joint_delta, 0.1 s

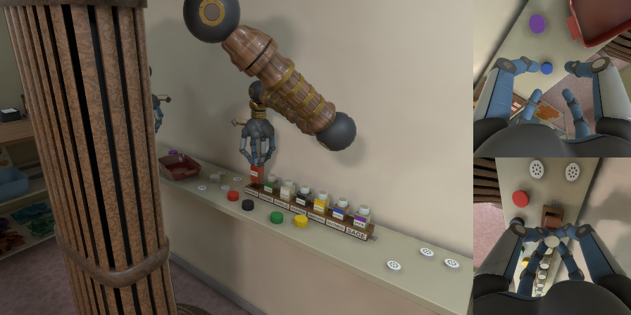R joints 46 50 -101 117 49 -100 106, 508 -76 1012, 0 -1 -100, 82 -57 1, 27, tips 0 -22 178, 23 0 179, 0 24 178, -24 0 178. L joints -75 -55 81 115 54 -97 100, 442 559 1035, 0 0 -100, 0 -100 0, 75, tips 0 47 179, 47 0 179, 0 -47 179, -47 0 179. Torso joints 574. Base. Camera -485 -783 1531, 71 59 -39, 64 -77 1

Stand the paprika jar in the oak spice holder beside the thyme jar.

R508499490498494513494485t500510494i482500490m501483491r516501491 L500500500499501500499500t500500500i500500500m500500500r500500500 B500500500
